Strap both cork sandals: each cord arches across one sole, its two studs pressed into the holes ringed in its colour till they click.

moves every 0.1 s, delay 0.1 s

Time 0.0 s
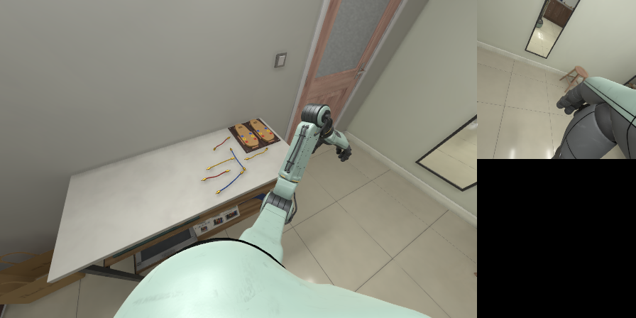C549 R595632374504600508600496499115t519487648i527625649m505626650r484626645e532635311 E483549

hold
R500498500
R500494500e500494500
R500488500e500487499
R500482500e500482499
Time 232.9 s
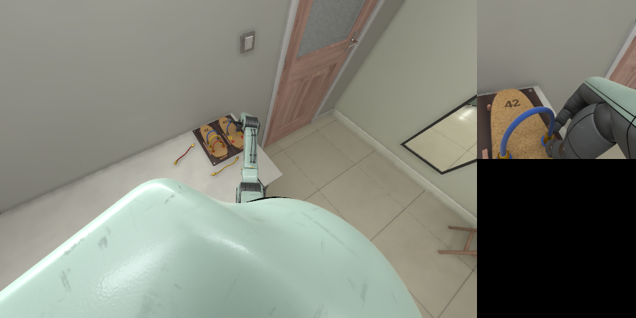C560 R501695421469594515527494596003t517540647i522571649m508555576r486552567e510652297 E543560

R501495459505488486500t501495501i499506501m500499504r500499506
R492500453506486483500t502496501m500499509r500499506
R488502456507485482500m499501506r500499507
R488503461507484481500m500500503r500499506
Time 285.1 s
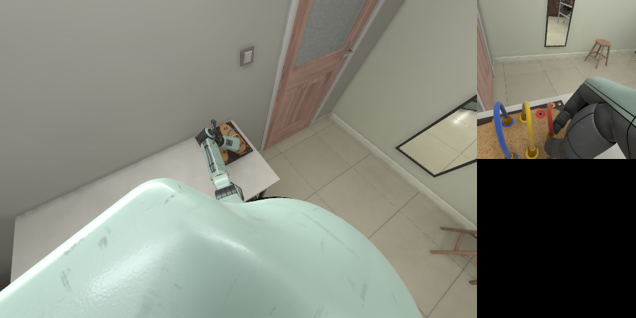C560 R491710397501590543599506486001t519541648i522569650m508554576r486551567e490652293 E543560

hold
R500500500
hold
hold
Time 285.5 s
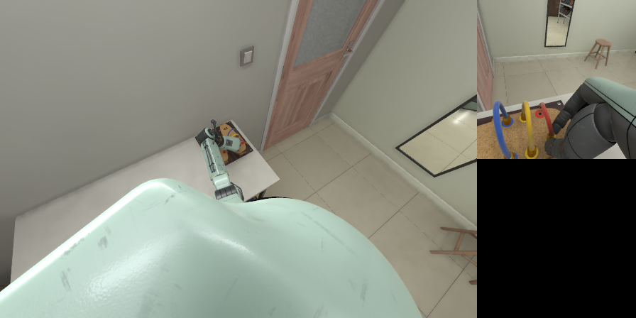C560 R491710397501590543599506486001t519541648i522569650m508554576r486551567e490652293 E543560

R500501498502500498500
R499503498503500495500
R498505498
R499504500
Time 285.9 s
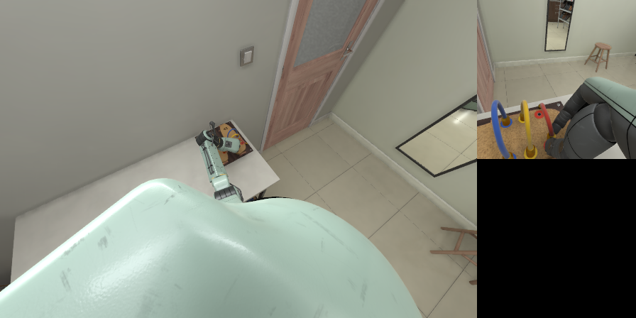C560 R491711397504589545599502486001t518541648i522569650m508554576r486551567e489653292 E543560

R500505500t503517494
R501505500
R500504500
R500504500
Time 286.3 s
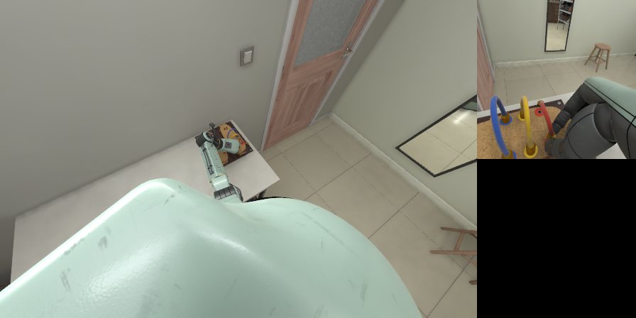C560 R491713397505589545599502486001t519541648i522569650m508554576r486551567e489652292 E543560

hold
hold
R500502500
hold
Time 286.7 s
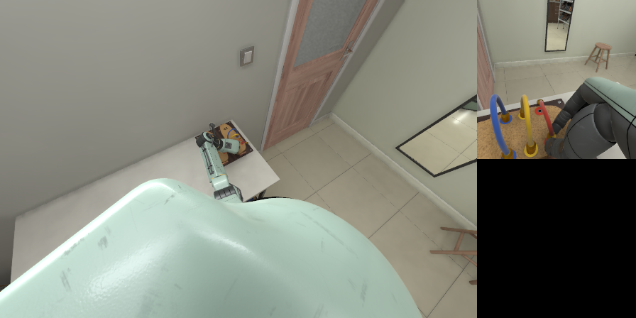C560 R491713397505589545599502486001t519541648i522569650m508554576r486551567e489652292 E543560

Rt504520493i504479491
R500505500t505525491i505474489
R500508500t505526490i505474488
R500510500t504526490i505474488
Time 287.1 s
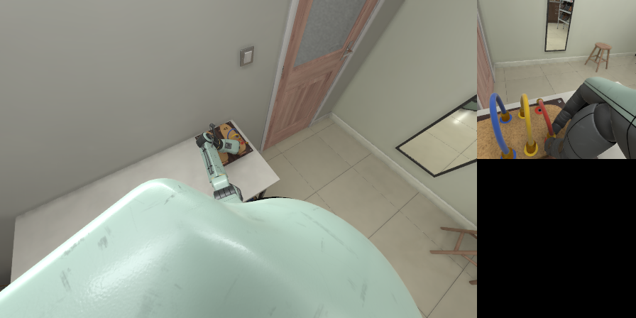C560 R491714397505589545599502486000t520541648i522568650m508554576r486551567e489652293 E543560

R500512500
R500510500
hold
hold
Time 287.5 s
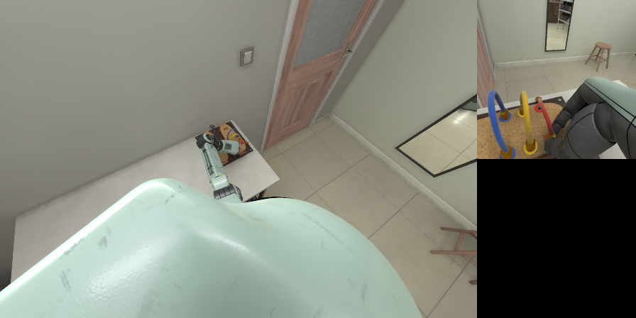C560 R491716397505589546599502486000t520542648i522568650m508554576r486551567e488652294 E543560

hold
R500504500t501513496i502486495
R501501500t500499500i500499500
R501500500i500501500
R500499498t500501500i500499500
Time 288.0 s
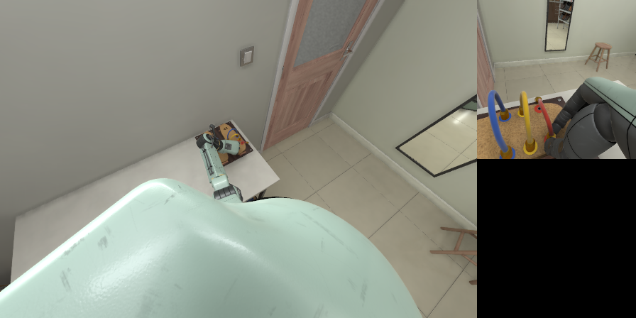C560 R491715397505589545599502486002t519540648i522568650m508554576r486551567e489652292 E543560

R499491488500498499500i500500499
R499484479499494497500t500501500
R506486487498486493500t500496500i499506500m500500502r500499502
R516491502498480490500t500491500i499510501m500499506r500499506
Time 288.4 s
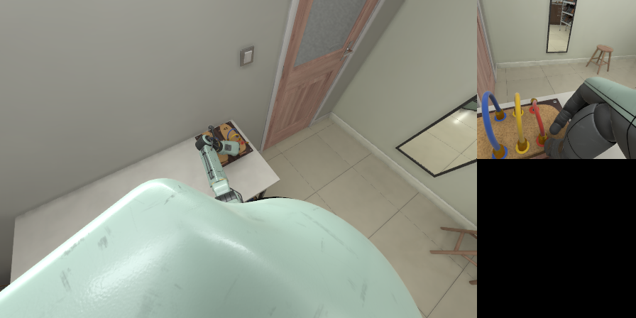C560 R491712391504589545599500490001t519540648i522568649m508554576r486551567e490656286 E543560

R522496512497477489500i499510501m500499504r500498509
R522499516496476488500m500499508r500498508
R520499514497475488500i499503500m499501505r500499506
R517498511497475488500m499501505
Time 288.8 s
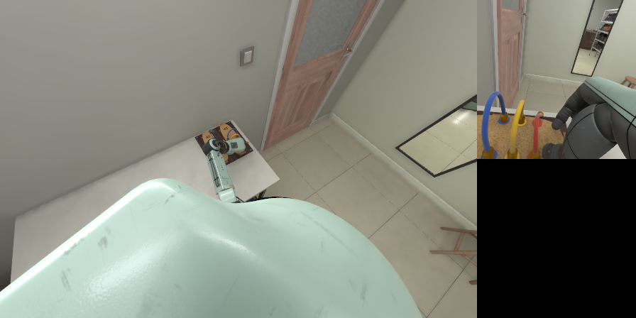C560 R499709395505591541596484524015t519532648i521579650m509552582r486549576e496659279 E543560

R515498509497475488500t500500501m500500503
R513499510497475488500m500500503r500500501
R512500509496475488500
R511499509496476489500m500500502
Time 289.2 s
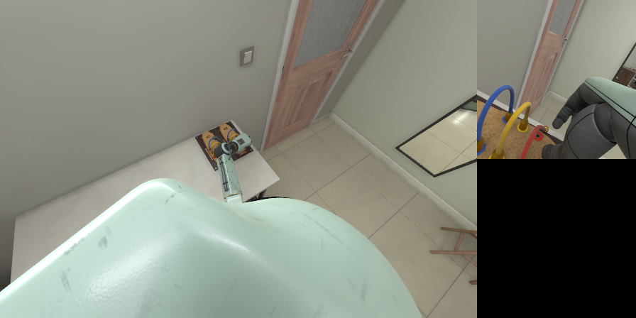C560 R506709400506593537576471559016t519532649i520581650m508553588r486549579e501662274 E543560

R511499508497477489500
R510499507497478490500
R509499506496479490500
R508498506497480491500
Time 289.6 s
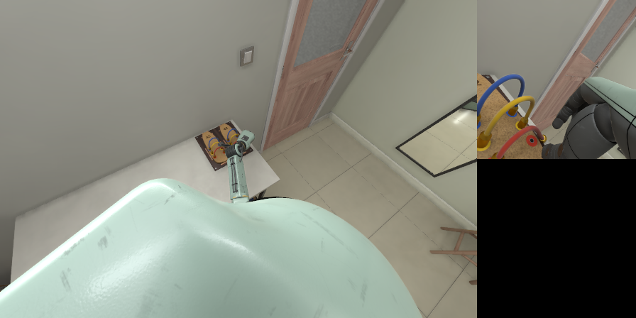C560 R510709403509594534545466583016t519532649i520581650m508552589r486549580e505663271 E543560

R507499506497481491500
R507499505497482491500
R507499505496482491500
R507499505496482491500
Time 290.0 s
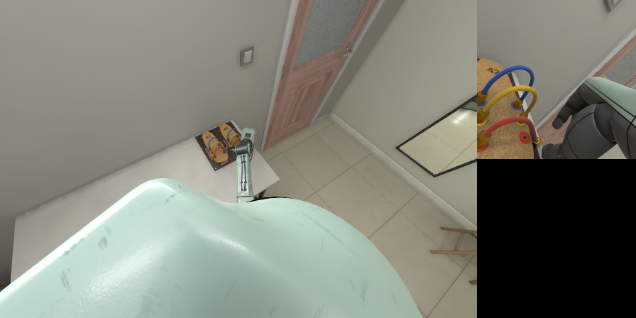C560 R514708405513594532513466593016t519532649i520581650m508552589r486549580e507662272 E543560

R506500505496482491500
R506500504496482491500
R505499503496484492500
R504500503497487494500
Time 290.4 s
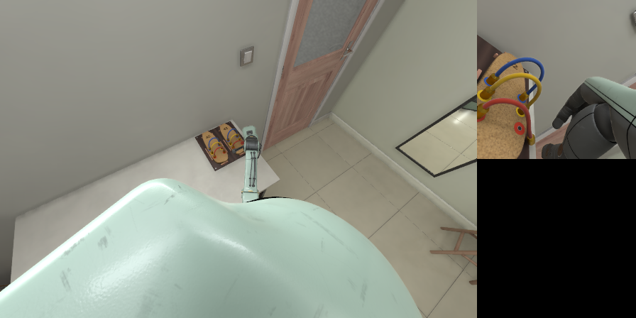C560 R517708407518593531483472595016t519532649i520581650m508552589r486549580e510661276 E543560

R503500502498492496500
hold
hold
hold
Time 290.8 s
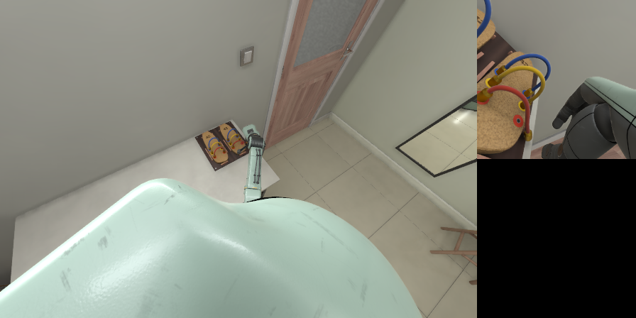C560 R518708408520593530469477592016t519532649i520581650m508552589r486549580e511660279 E543560

hold
R493510500500499500500
R487519501
R487520502
R491516502
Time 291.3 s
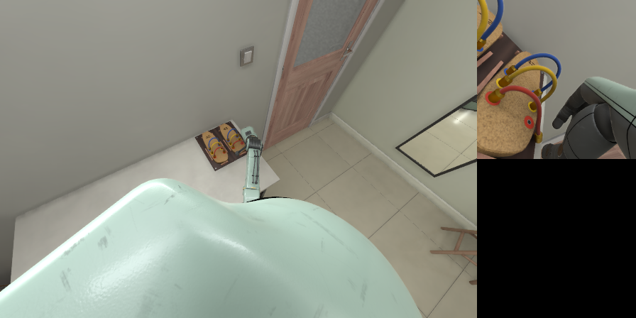C560 R515714409520593530468477592016t519532649i520581650m508552589r486549580e511660279 E543560

R495512501
R498509501
hold
R500501500
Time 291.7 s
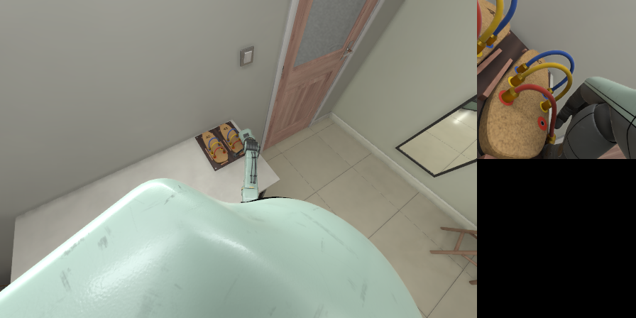C560 R513719409520593530468477592016t519532649i520581650m508552589r486549580e510660280 E543560

hold
Rt500505500i500496500
Rt500506500i501495500
Rt500506500i501494500
Rt500505500i501494500
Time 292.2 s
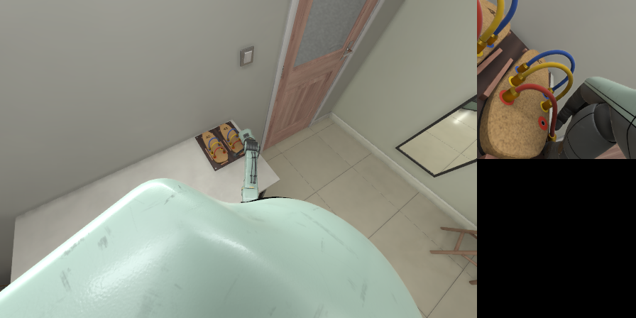C560 R513719409520593530468477592009t519537649i521577650m508552589r486549580e510660280 E543560

Rt500505500i500495500
Rt500505500i500495500
Rt500506500i501494500
Rt500507498i501493498m500500499r500500499
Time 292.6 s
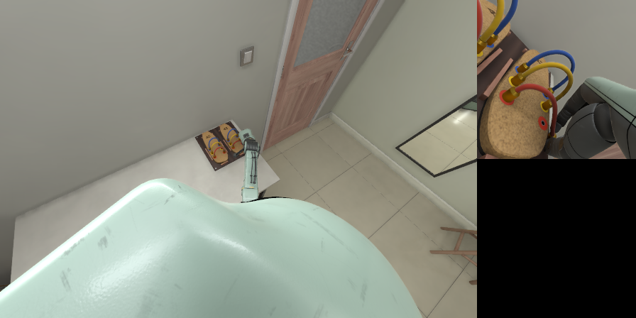C560 R513719409520593530468477592002t519541649i521572651m508553590r486549580e510660280 E543560

Rt501514495i502487495m500500496r500500496
Rt502519492i503481492
R499498500i503482493m500500496r500500496
R499496499t503520493i503481493m500500496r500500497
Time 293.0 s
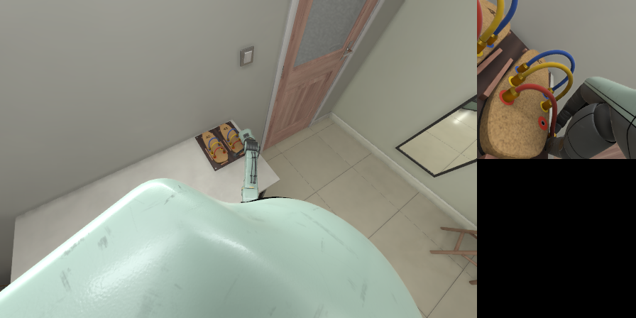C560 R513719409520593530468477592000t519542649i521570650m508553586r486549576e510660280 E543560

R498492499m500500496r500500497
R497489498m500500496r500501497
R498491498
R499496499m500500496r500501497
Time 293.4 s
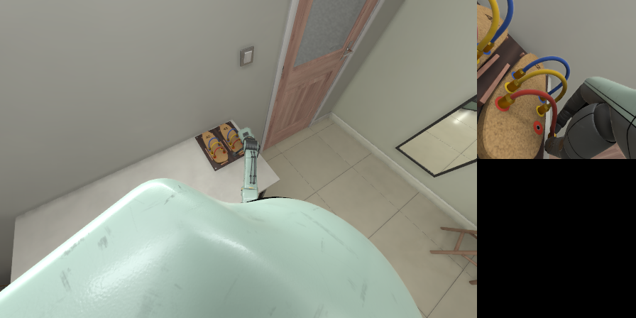C560 R512715409520593530468477592000t519542648i521570650m508553581r486549572e510660279 E543560

hold
Rm500500497r500501497
Rm500501498
R500498500499502503500
R501493500498505509500
